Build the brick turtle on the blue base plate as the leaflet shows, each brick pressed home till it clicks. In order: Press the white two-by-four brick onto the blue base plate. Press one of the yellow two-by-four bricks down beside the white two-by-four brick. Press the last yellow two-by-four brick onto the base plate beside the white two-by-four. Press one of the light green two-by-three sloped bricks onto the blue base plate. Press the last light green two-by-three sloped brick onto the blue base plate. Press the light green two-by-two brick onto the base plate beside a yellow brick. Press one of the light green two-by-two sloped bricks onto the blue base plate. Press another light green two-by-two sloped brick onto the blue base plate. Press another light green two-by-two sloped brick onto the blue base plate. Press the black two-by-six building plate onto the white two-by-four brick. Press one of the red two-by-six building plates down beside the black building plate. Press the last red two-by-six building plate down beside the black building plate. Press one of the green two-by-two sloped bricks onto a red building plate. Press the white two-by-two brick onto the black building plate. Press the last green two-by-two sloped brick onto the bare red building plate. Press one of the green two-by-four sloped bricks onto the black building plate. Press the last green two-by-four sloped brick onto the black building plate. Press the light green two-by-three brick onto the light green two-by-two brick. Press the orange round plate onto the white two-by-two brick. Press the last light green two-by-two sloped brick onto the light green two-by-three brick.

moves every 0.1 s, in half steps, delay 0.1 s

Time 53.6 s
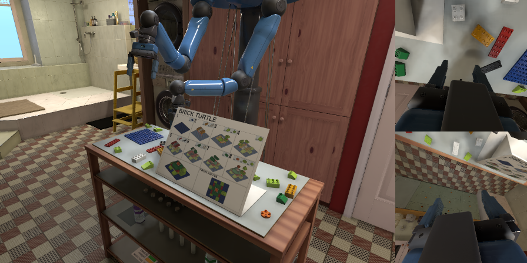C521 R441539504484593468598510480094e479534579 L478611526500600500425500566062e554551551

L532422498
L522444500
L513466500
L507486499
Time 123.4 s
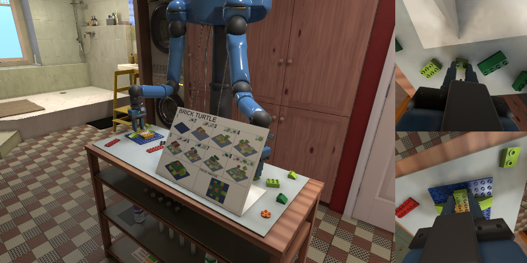C521 R412631588500600500572500569035e458578653 L558632465500600500449500586024e554562544

R500484504500496500500 L499486502
R504476518499482502500 L494476508
R511474537500464500496 L487470513
R517480560500440500500 L472466529
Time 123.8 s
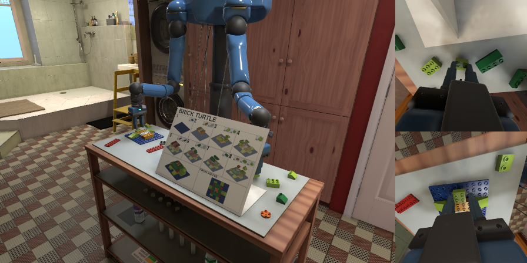C521 R413628590500600499568501574035e459578655 L558629466500600500449500586024e553563546

R522488578500422500500 L456466543500498500500
R522494589500410500500 L437472558500496500500
R523498592502406501500 L424480572500496500500
R522502585502412501500 L412490583500494500500
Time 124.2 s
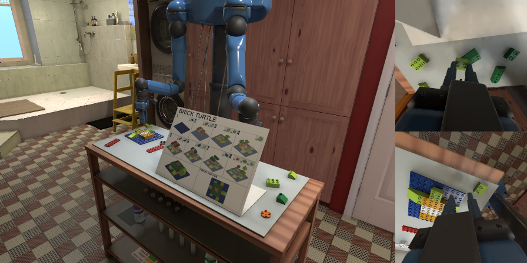C521 R418624608500600499510501600031e467579667 L546622477500600499447501585024e550569555

R521502571502424501500 L403496592502494501500
R515500550501446498500 L399500595502494501500
R507500530501468498500 L399502595
R503500513502486501500 L399500595502496501500
